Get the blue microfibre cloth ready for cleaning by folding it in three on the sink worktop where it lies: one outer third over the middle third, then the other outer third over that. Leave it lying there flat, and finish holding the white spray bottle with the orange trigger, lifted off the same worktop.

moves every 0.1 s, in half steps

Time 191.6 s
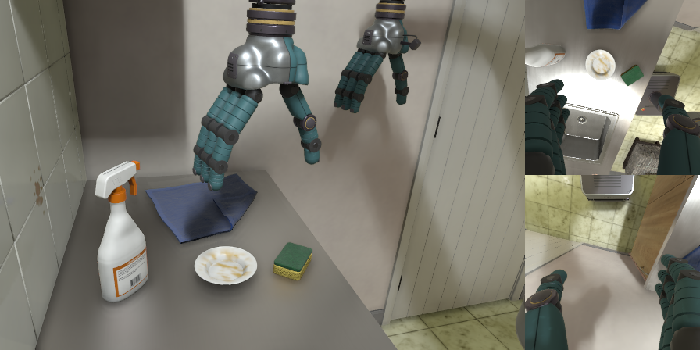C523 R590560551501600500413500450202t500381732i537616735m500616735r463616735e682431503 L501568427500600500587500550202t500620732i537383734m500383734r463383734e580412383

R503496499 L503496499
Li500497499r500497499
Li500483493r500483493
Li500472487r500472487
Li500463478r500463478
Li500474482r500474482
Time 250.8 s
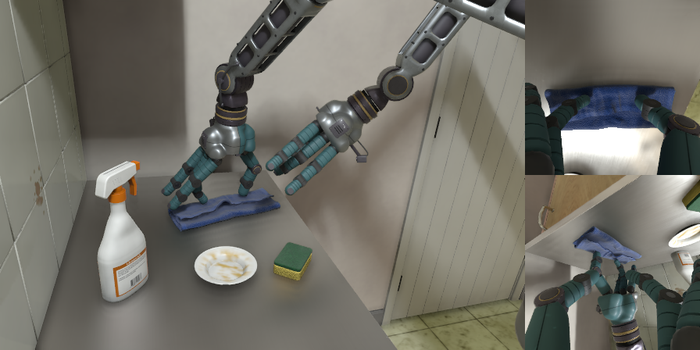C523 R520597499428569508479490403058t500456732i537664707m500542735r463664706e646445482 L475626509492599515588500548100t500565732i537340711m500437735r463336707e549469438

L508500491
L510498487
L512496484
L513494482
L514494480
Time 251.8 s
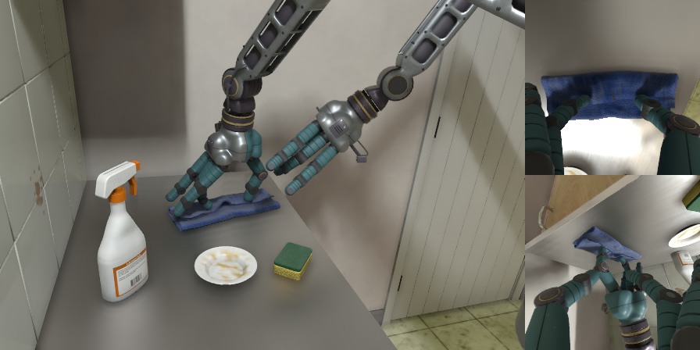C523 R520597499428569508479490403058t500456732i537664707m500542735r463664706e646445482 L479627501491598515588500548100t500565732i537340711m500437735r463336707e549464434

L505496496
hold
hold
hold
L507488500500500504500t500494500i500495496m500506500
L508480498498498511500t500489500m500511500
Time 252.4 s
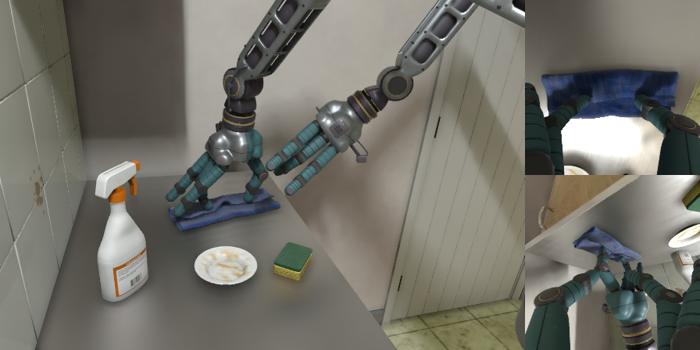C523 R520597499428569508479490403058t500456732i537664707m500542735r463664706e646445482 L480627501490598515588501548095t500563732i537338709m500440735r463336707e550463434

L505472491497498517500t500488500m500512500
L499470481494496522500t500499500m500502500
L491474467494496527500t500496499i500502502m500506499r500504504
L485480459494494531500t500496500i500500499m500504500r500499500
L479488456492494530500t500497500i500501500m500504500r500501500
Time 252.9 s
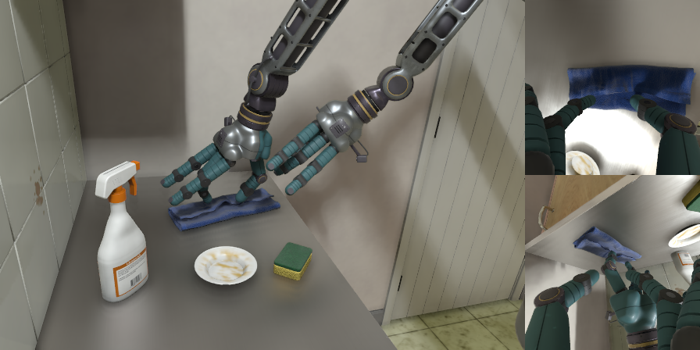C523 R520597499428569508480490403058t500456732i537664707m500542735r463664706e646445482 L477621494468594512583522551075t500553732i537339709m500450734r463336707e562452442

L482496464494494527500i500499499r500499499
L485506478495496520500t500499500m500502500
L491512488494496515500t500496500i500497497m500506499r500498498
L494512499495498509500t500499500i500496496m500501500r500496496
L493510508t500499500i500494495m500498500r500495496
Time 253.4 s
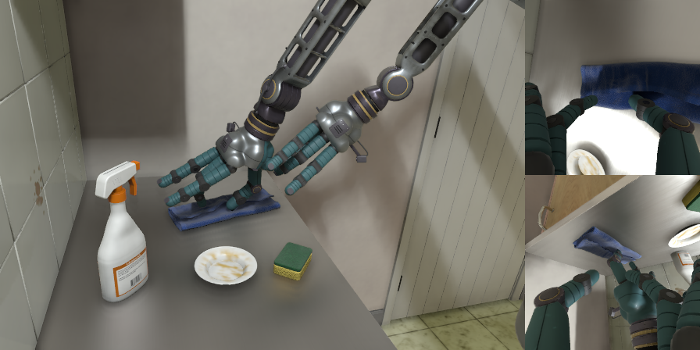C523 R520597499428569508479490403058t500456732i537664707m500542735r463664706e646445482 L472623490456590508578533552069t500551732i537342712m500454734r463341711e572454456

L490504517i500494494
L488500525r500497497
L485494533499504502500r500499499
L482492536501508503500
L478490543502512501500
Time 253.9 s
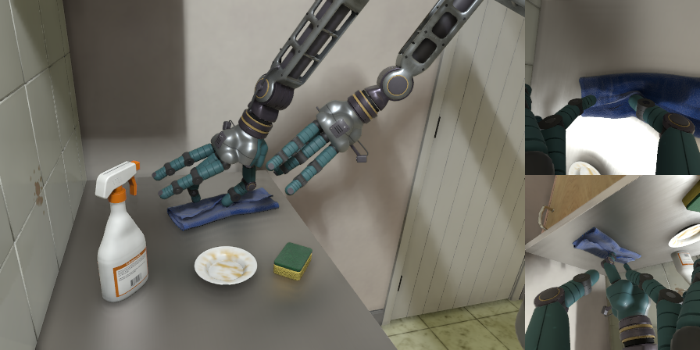C523 R520597499428569508479490403058t500456732i537664707m500542735r463664706e646445482 L469624497456589509580534550072t500551732i537336707m500451734r463336707e571458458

L474488545502516501500
L472486549503518502500t500501500
L474488550503518502500
L474490550503518502500
L473492547504518500500e450532467
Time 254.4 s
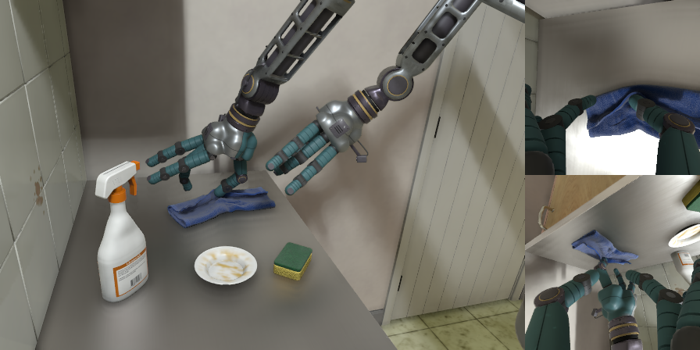C523 R520597499428569508479490403058t500456732i537664707m500542735r463664706e646445482 L460623511458589516587534536072t500552732i537336706m500451734r463336706e564463453

L474496545506518501500e450536467
L475496543506516501500e455538470
L481500537503514502500
L485498530503510502500
L493500519504506500500
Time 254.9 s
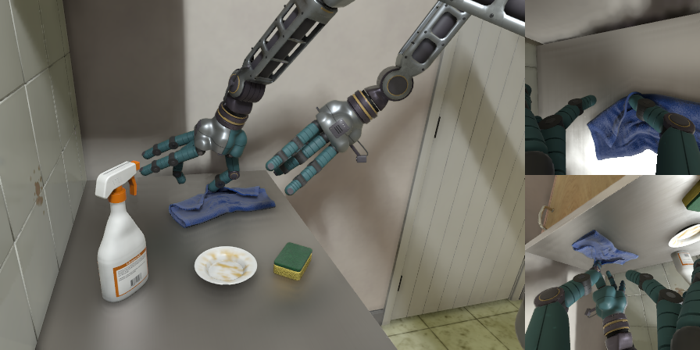C523 R520597499428569508479490403058t500456732i537664707m500542735r463664706e646445482 L454623521460589522590534526072t500552732i537336706m500451734r463336707e555470448

L497498510503504502500
L500496504503502502500
hold
hold
hold
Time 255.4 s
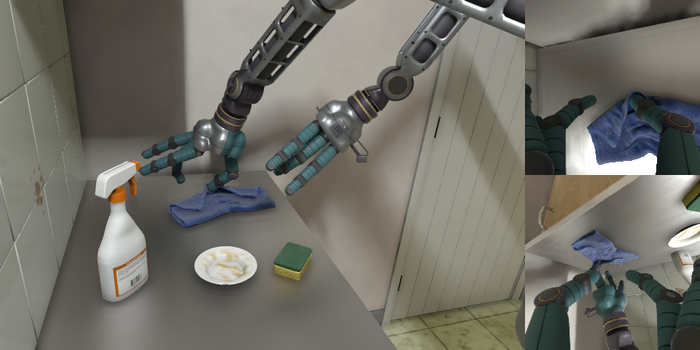C523 R520597499428569508479490403058t500456732i537664707m500542735r463664706e646445482 L454624522460588524590534526072t500552732i537336706m500451734r463336707e554471447

L507494492
L511494485501502503500
L511494474500506504500
L509496464500508504500
L503494455500508504500
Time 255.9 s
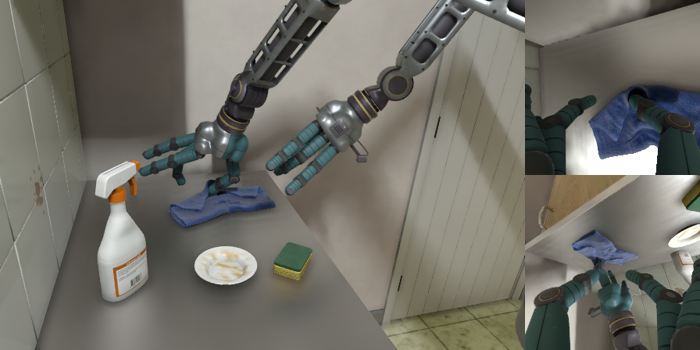C523 R520597499428569508479490403058t500456732i537664707m500542735r463664706e646445482 L455623516458587526590537522072t500552732i537336706m500451734r463336707e554468445

L495494453499508506500
L481496457497508505500
L469498466497510505500
L458496473497510505500
L453494482499508506500
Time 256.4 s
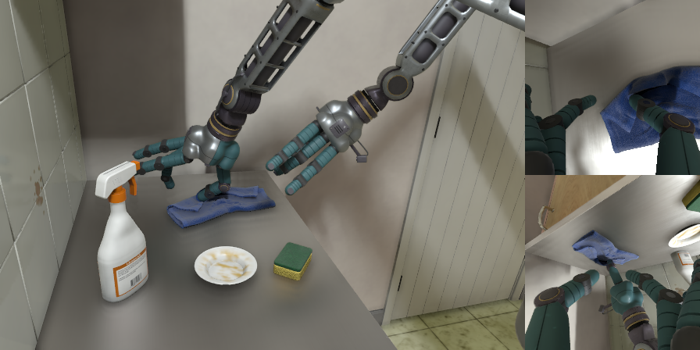C523 R520597499428569508479490403058t500456732i537664707m500542735r463664706e646445482 L449624508456586527590542514072t500552732i537336706m500451734r463336707e550467438

L448490491500508507500t500499500
R504496500 L446490497500508504500
L443488502500504504500
L445486507501502503500
R503496499 L450482515
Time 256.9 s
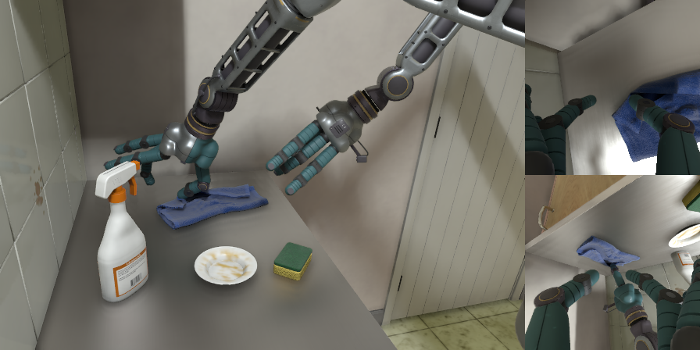C523 R520597499428569508479490403058t500456732i537664707m500542735r463664706e646445482 L432622508455585529589544509072t500551732i537336706m500451734r463336707e542475431

L453476514502500504500
L462472517
L471470514
L482470511
L491476504
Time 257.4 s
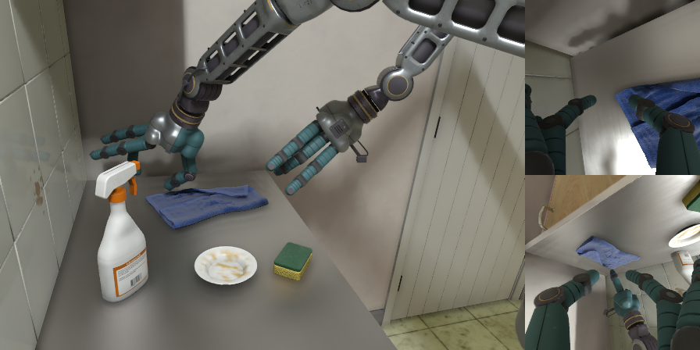C523 R520597499428569508479490403058t500456732i537664707m500542735r463664706e646445482 L424616511455584529589545509072t500551732i537336706m500451734r463336707e539481429

L496484502
hold
hold
L505496499
R504496498 L507494500
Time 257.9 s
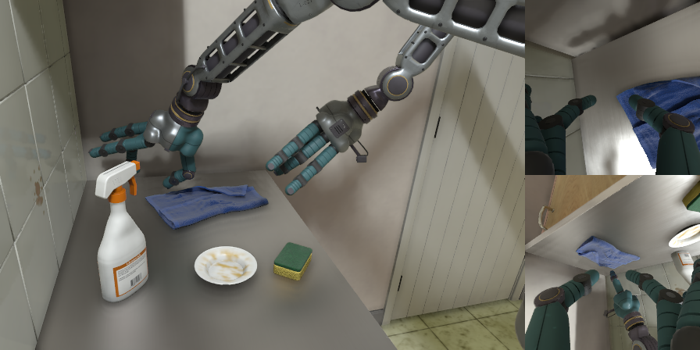C523 R520597499428569508479490403058t500456732i537664707m500542735r463664706e646445482 L423615511454584530589545509072t500551732i537336706m500451734r463336707e540481429

L517492503500500500500
R508496498 L529490505501500498500
R512496500 L545488510502500497500e506486501
R514494499 L560486512e510476506
R515494497 L579486515500500496500e519466515
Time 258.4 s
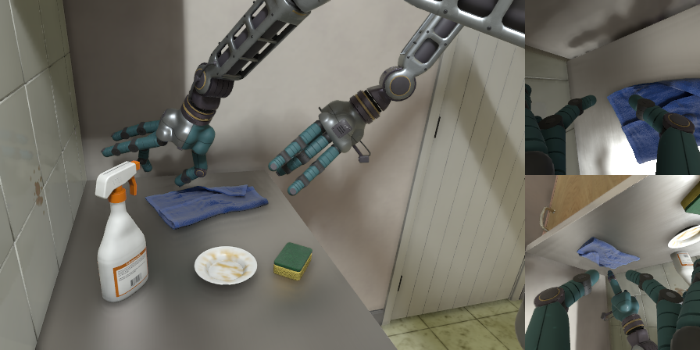C523 R522597499428569508479490403058t500456732i537664707m500542735r463664706e647445482 L433614514455584531589544510072t500551732i537336706m500451734r463336707e542474429

R517496498 L588486519501500494500
R519498499 L596488521501498491500
R522498499 L596492521501498491500
R520496498 L595494523500500493500
R520496498 L596498521500500493500
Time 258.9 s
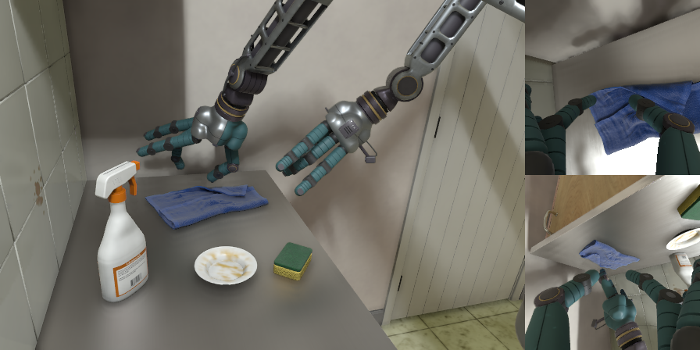C523 R526597499428569508479490403058t500456732i537664707m500542735r463664706e648443482 L457612519459585532591539512072t500551732i537336706m500451734r463336707e552460436

R517496498e505504512 L596502521499500490500
R519496499 L596506521499500490500
R517496498 L595512520500500493500
R518496497 L594514522500500493500
R517496498 L582516517500500493500
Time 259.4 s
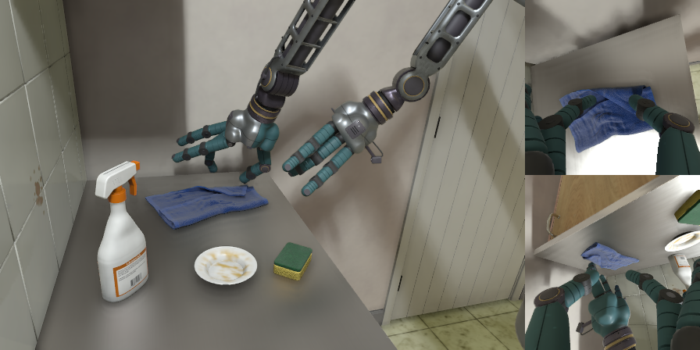C523 R530597499428569508479490403058t500456732i537664707m500542735r463664706e650442483 L480615525464587533593534513072t500551732i537336706m500451734r463336707e563453444

R514496499 L568514514500500493500
R510498499 L551512508
R508498498 L535510507
L521518503
L509526501
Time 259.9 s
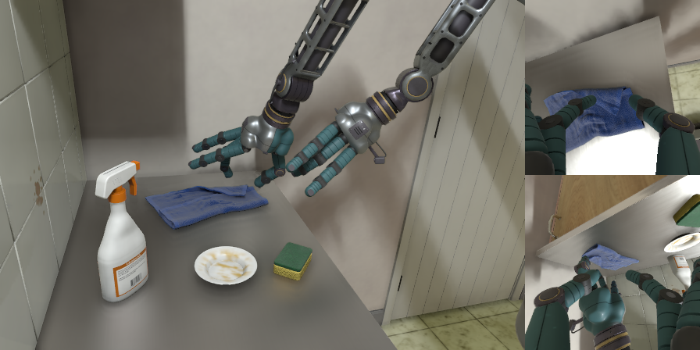C523 R532597499428569508479490403058t500456732i537664707m500542735r463664706e651441484 L490620527466588533594531513072t500551732i537336706m500451734r463336707e568452450

L503526499501500498500
L498518499
L493508500
L486500501
L475496504
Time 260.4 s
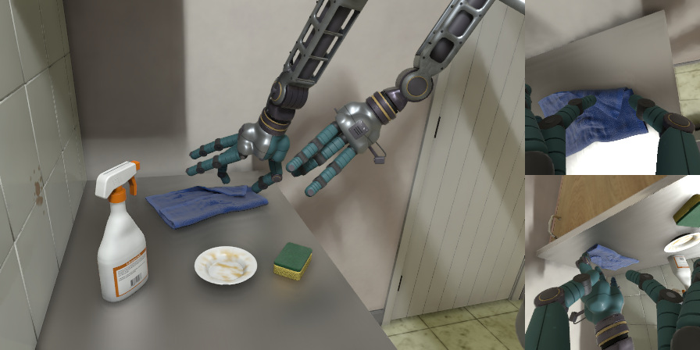C523 R532597499428569508479490403058t500456732i537664707m500542735r463664706e651441484 L487625527467588533594531513072t500551732i537336706m500451734r463336707e564457450

L464496507
R503496499 L458496513
L459496515
L464494518
L466494522
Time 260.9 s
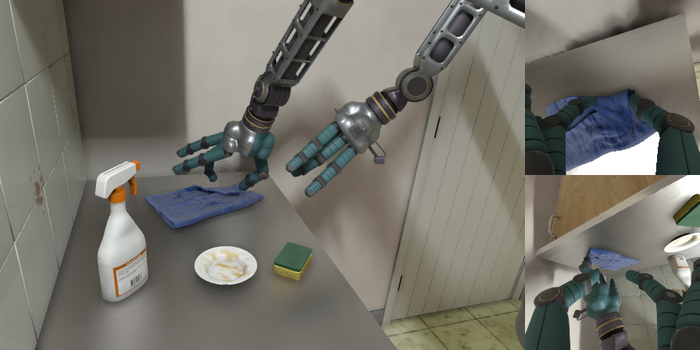C523 R532597499428569508479490403058t500456732i537664707m500542735r463664706e651441484 L478625530467589533594530513072t500551732i537336706m500451734r463336707e558463447

L468494528
L469494530
L477488533e485536503
L481478533e489528503
L486468531
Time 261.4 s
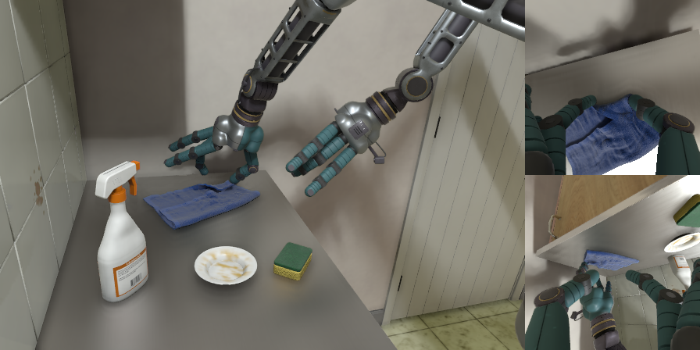C523 R532597499428569508479490403058t500456732i537664707m500542735r463664706e651441484 L469623539467589533594530513072t500551732i537336706m500451734r463336707e554470446

L493464528
L496464523
L499468518
L498474511
L501478505
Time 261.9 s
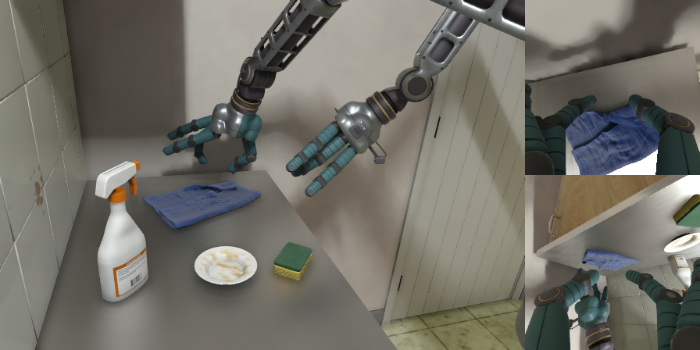C523 R532597499428569508479490403058t500456732i537664707m500542735r463664706e651441484 L467616544467588533594531513072t500551732i537336706m500451734r463336707e555470447

L502486501
hold
hold
hold
L509496492495506501500t500495500m500505500
L517496487490512501500t500489500m500510500
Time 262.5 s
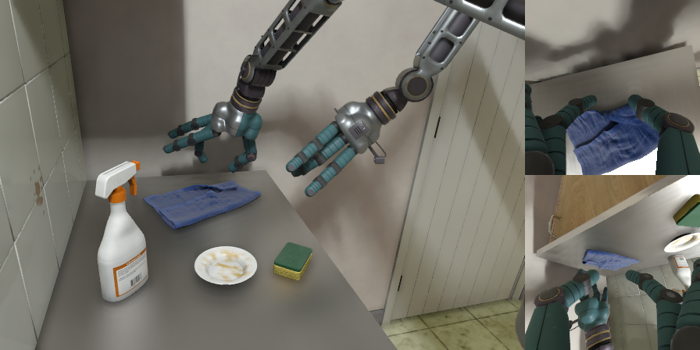C523 R532597499428569508479490403058t500456732i537664707m500542735r463664706e651441484 L468615544467589533594531511070t500550732i537336706m500452734r463336707e555469447

L524498479486520501500t500488500m500511500
L528498472481526501500t500488500m500511500
L533498463475536499500t500488500m500511500
L538498457471542497500t500499500m500502500
L541500457471544495500t500492498i500504504m500512497r500506505
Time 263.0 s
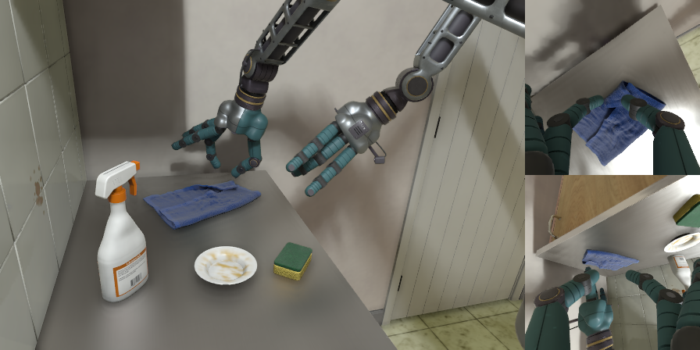C523 R532597499428569508479490403058t500456732i537664707m500542735r463664706e651441484 L475616536474594524593531480038t500534732i537336706m500468734r463336707e553467443

L540502458471544490500t500496500i500499500m500503500r500500499
L536506465472544488500m500503501r500499499
L533512471474544485500t500497499i500501501m500504499r500499499
L529516482477540484500t500489496i500506505m500518494r500506505
L522518490483532486500t500499500i500501500m500502500r500499500
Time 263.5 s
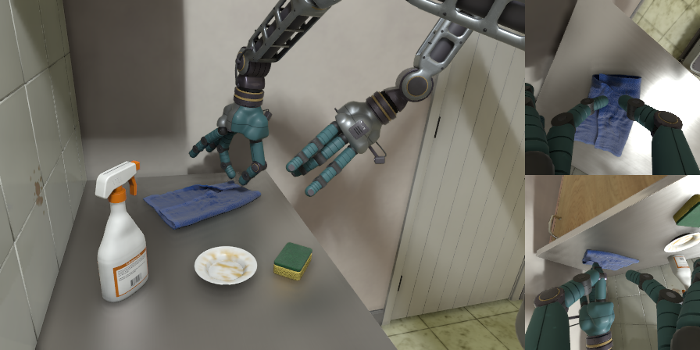C523 R532597499428569508479490403058t500456732i537664707m500542735r463664706e651441484 L484620527491599508577512437015t500525729i537340710m500482730r463340710e549473441

L518516501488522489500t500496499i500504503m500505499r500504504
L512514500491516492500t500506503i500496496m500490504r500497497
L508518502496508495500i500496497r500498498
L504524498
L501524498
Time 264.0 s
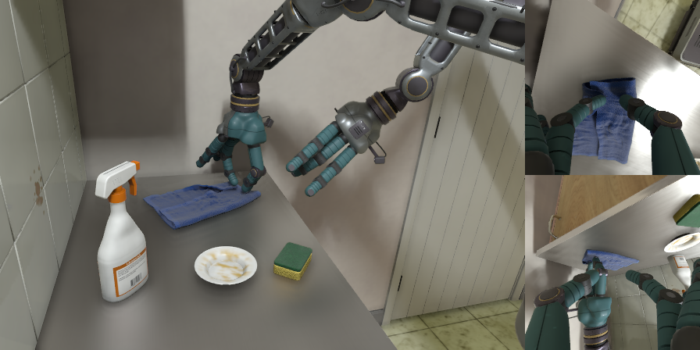C523 R532597499428569508479490403058t500456732i537664707m500542735r463664706e651441484 L486626527498600503570504429029t500530732i537335706m500473734r463339710e547484444

L503520499r500495495
L504512500
L503508499
L503504499m500499500r500494495
hold
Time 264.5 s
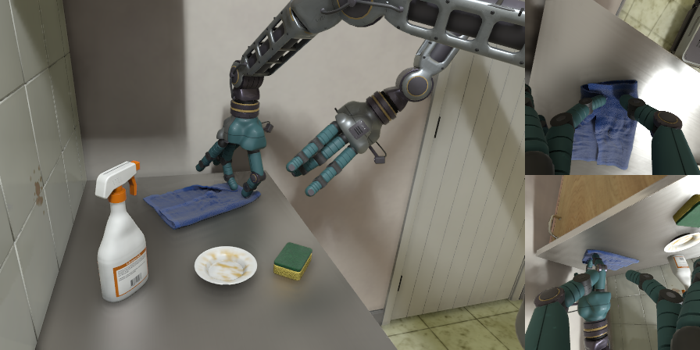C523 R532597499428569508479490403058t500456732i537664707m500542735r463664706e651441484 L486629527497600503571504429029t500531732i537336706m500473734r463337708e547486445

Lr500497497
Lm500498501
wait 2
L505500499500504500500t500503500m500495501
L506502497498506499500m500494501
L506502497498506499500t500507500m500491501
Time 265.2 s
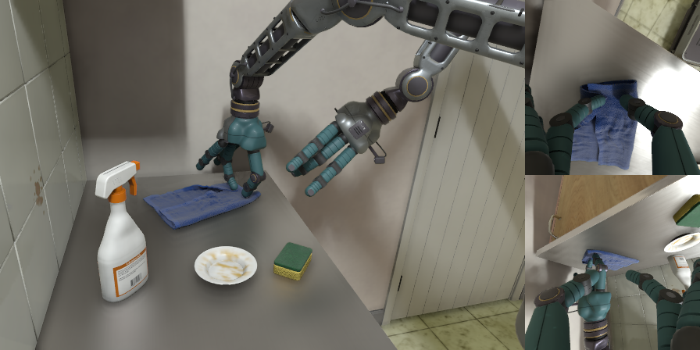C523 R532597499428569508479490403058t500456732i537664707m500542735r463664706e651441484 L486629527497600503569504428031t500531732i537336706m500472734r463336707e547487445

L506500497500506500500t500506500m500493501
L506500497500506500500t500510500m500489501
L506500497498506499500
L508500498498506499500t500512501m500487501
L507500500498508499500t500510501m500488501
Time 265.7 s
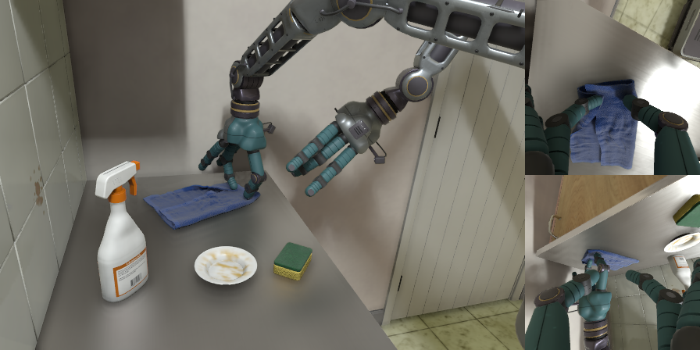C523 R532597499428569508479490403058t500456732i537664707m500542735r463664706e651441484 L487629526498600502565503424047t500539731i537336706m500464734r463336707e547487445

L507500500498506499500t500512500m500486501
L508500498498506499500t500512500m500487501
L510500499498506499500t500512501m500488501
L510502499499506497500t500512501m500488501
L510502499499506497500t500506501m500494501
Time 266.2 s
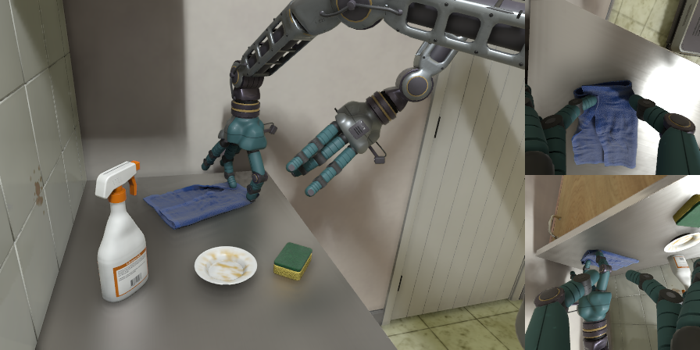C523 R532597499428569508479490403058t500456732i537664707m500542735r463664706e651441484 L488629526499600501561502421071t500552731i537336706m500452734r463336707e547488445

L508502498498506499500t500494499i500504503m500508499r500504503
L510500499498506499500t500485498i500508507m500519497r500510508
L512500500498506499500t500479496i500510508m500529494r500510508
L511500497498506499500t500488498i500510508m500516497r500510508
L509498496498506499500t500494500i500508506m500506500r500508506
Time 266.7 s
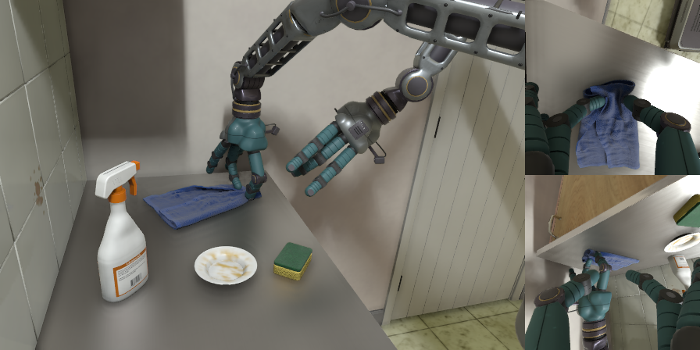C523 R532597499428569508479490403058t500456732i537664707m500542735r463664706e651441484 L489630526499600501556501417037t500538729i537346715m500473730r463347715e547488445

L508496498498506499500t500504501i500501501m500493502r500502501e497520498
L508496498500506500500t500504502i500492494m500490503r500492494e494518499
L508498498500504500500t500511502i500487490m500482504r500486489
L507498500500504500500t500505502i500490491m500488504r500488490
L508498498500506500500t500508501m500484503
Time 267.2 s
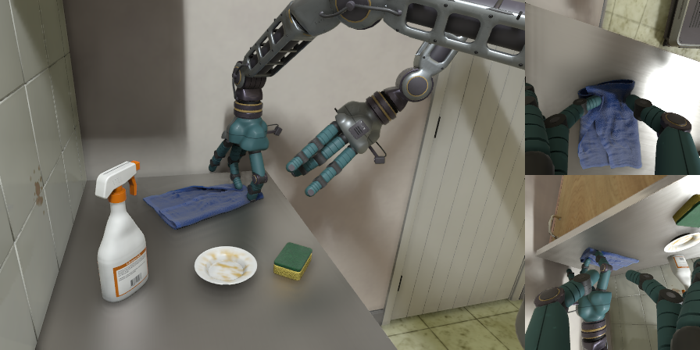C523 R532597499428569508479490403058t500456732i537664707m500542735r463664706e651441484 L490630526499600501553501415056t500545731i537338709m500461733r463339709e546487444

L508500498498506499500t500503501i500497497
L508500498498504499500t500508500i500496496m500483502
L507500500498504499500t500503500i500496496m500488502
L508500498500506500500t500507500i500494494m500484502
L508502498t500503500i500494494
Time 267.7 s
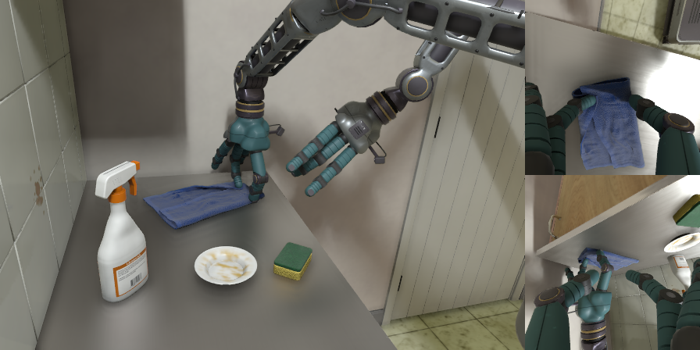C523 R532597499428569508479490403058t500456732i537664707m500542735r463664706e651441484 L491630526499600500549501413074t500551732i537342712m500450734r463336706e546486443

L508502498498504499500t500508500i500494494m500483501
L508502498498504499500t500504500i500494494m500488500
L510502499498506499500t500508500m500485500
L510500499i500493494
L510500499498504496500t500510500m500486500
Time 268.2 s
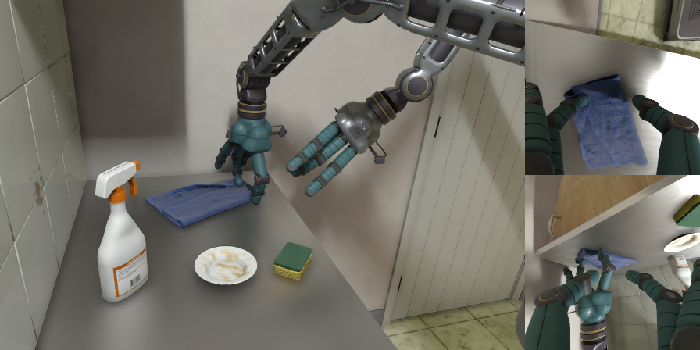C523 R532597499428569508479490403058t500456732i537664707m500542735r463664706e651441484 L493630526499600501545502411100t500561732i537342712m500432734r463336706e546485443

L510500499497504498500t500507500m500491500
L508500498498504499500t500510500m500488500
L510500499498504499500t500507500m500492500
L509500496t500510500m500489500
L510500499498504499500t500507500m500493500
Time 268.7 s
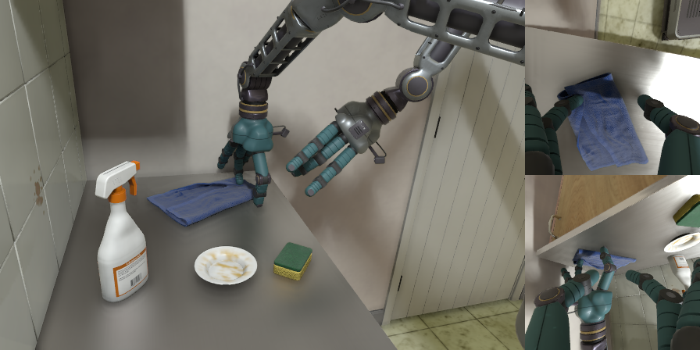C523 R532597499428569508479490403058t500456732i537664707m500542735r463664706e651441484 L494630525499600501542501409125t500573732i537336707m500420734r463336706e546484442

L510500499t500510500m500489500
Lt500508500
L505498499497502498500m500494500
Lm500498500
Lm500501500
